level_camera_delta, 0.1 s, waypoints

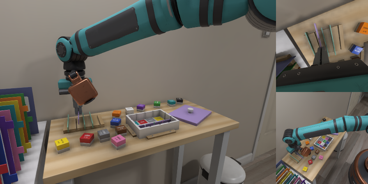R -223 230 555, 0 100 0, 94 0 33, 2. Camera 294, 0 27 96, 100 -1 0

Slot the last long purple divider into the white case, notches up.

R602470508500565500498
